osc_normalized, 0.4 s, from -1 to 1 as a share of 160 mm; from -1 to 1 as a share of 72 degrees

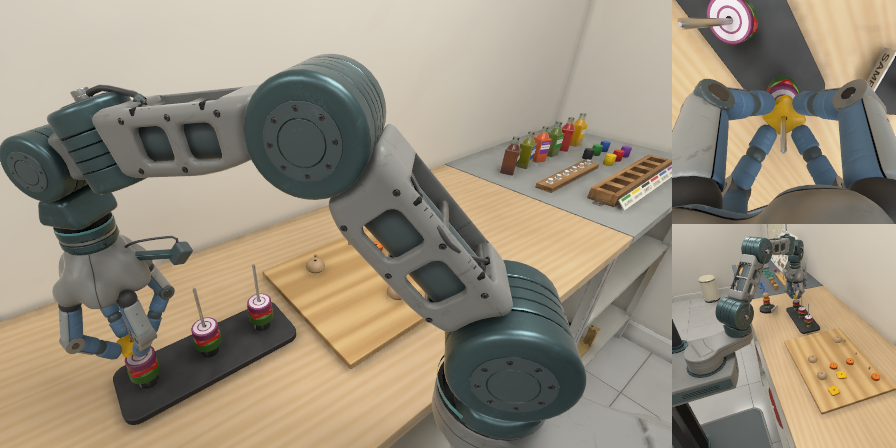R 583 338 110, -1 0 -100, -22 98 0, 30, tips 0 -25 156, 25 0 156, 0 24 155, -24 0 156. Base. Camera 115 343 516, 67 -53 -52, -62 -78 -1

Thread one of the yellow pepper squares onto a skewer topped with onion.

[0.002, -0.002, -0.116, 0.000, 0.000, 0.000, 0.79, 0.000, -0.037, 0.014, 0.065, 0.000, 0.026, 0.006, 0.057, 0.023, -0.055, 0.000, 0.023, 0.000, 0.000, 0.000]
